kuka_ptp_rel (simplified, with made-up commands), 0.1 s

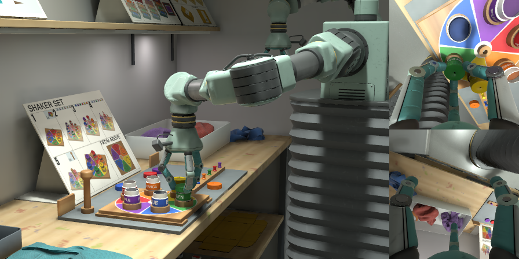R joints -27 133 28 114 -81 84 105, 408 -325 306, 0 0 -100, 0 100 0, 142, tips 0 -82 147, 71 41 147, -71 41 147. L joints 33 82 -45 118 -132 99 19, 344 450 75, 0 0 -100, 96 28 0, 34, tips 0 26 145, 21 -12 145, -21 -13 145. Torso joints 397. Base. Camera -368 1642 447, 49 -86 -16, -87 -50 0

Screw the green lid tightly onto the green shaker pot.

L: PTP_REL {A1 0.63, A2 0.01, A3 -1.14, A4 0.00, A5 -0.02, A6 -0.56, A7 -11.71}
L: GRIP(19.2)
